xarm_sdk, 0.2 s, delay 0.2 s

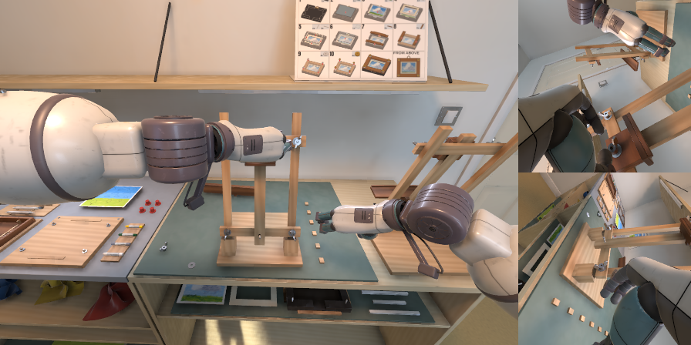R 645 -238 1007, 57 -15 -81, 29 96 3, 78, tips 21 9 153, 34 107 155, 9 107 154. L 694 -3 1254, 97 -1 -26, 0 100 -4, 14, tips 24 -34 133, 26 -82 135, 8 -54 93. Base. Head 0 30. Camera 217 0 1444, 87 0 -50, 0 -100 0
right.set_servo_cartesian([645.1, -237.9, 1007.4, 178.1, 36.1, 161.9])
right.set_gripper_position(559)
right.move_thumb(21.3, 8.6, 153.3)
right.move_index(34.1, 107.4, 154.8)
right.move_middle(8.9, 107.0, 154.1)
left.set_servo_cartesian([694.4, -3.1, 1253.6, -170.7, 74.7, -170.9])
left.set_gripper_position(103)
left.move_thumb(24.2, -33.6, 133.3)
left.move_index(25.8, -82.5, 135.2)
left.move_middle(8.3, -54.2, 92.6)
base.move(0.0, 0.0, 0.0)
head.move(0.1, 30.1)

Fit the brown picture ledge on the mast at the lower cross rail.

right.set_servo_cartesian([644.6, -237.8, 1006.9, 178.2, 36.0, 161.9])
right.move_thumb(21.3, 8.7, 153.3)
right.move_index(34.1, 107.5, 154.8)
right.move_middle(8.9, 107.4, 154.1)
left.set_servo_cartesian([677.4, -3.2, 1257.0, -171.0, 74.5, -171.2])
left.set_gripper_position(104)
left.move_thumb(24.3, -33.6, 133.3)
left.move_index(25.8, -82.6, 135.3)
left.move_middle(8.3, -54.2, 92.7)
base.move(-0.2, 0.0, 0.0)
